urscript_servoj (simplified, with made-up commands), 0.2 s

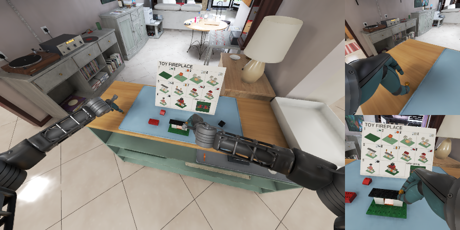R joints 88 29 -104 100 33 -55 118, 613 13 75, 20 46 -87, 97 -24 10, 0, tips 17 39 124, 16 64 126, 7 45 63, -10 43 56. L joints 53 64 -59 90 38 -62 100, 656 467 55, 37 -23 -90, -51 -86 1, 24, tips 15 -20 124, 15 -74 126, 7 -44 74, -10 -40 66. Torso joints 341. Base. Camera 234 16 620, 61 13 -78, 21 -98 0
right: servoj([1.5292, 0.5028, -1.8106, 1.7524, 0.5789, -0.9565, 2.0649])
right: rq_move(254)
right: set_thumb([0.017, 0.039, 0.124])
right: set_index([0.016, 0.064, 0.126])
right: set_middle([0.007, 0.045, 0.063])
right: set_ring([-0.010, 0.043, 0.056])
left: servoj([0.9284, 1.1224, -1.0249, 1.5640, 0.6608, -1.0796, 1.7515])
left: rq_move(191)
left: set_thumb([0.015, -0.020, 0.124])
left: set_index([0.015, -0.074, 0.126])
left: set_middle([0.007, -0.044, 0.074])
left: set_ring([-0.010, -0.040, 0.066])
set_torso([0.341])
set_base([0.000, 0.000, 0.0000])

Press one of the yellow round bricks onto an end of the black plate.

right: servoj([1.5251, 0.4998, -1.8128, 1.7499, 0.5756, -0.9566, 2.0673])
right: rq_move(255)
right: set_thumb([0.017, 0.055, 0.118])
right: set_index([0.018, 0.049, 0.121])
left: rq_move(192)
left: set_index([0.015, -0.073, 0.126])
left: set_middle([0.007, -0.044, 0.075])
set_base([0.000, 0.000, 0.0001])
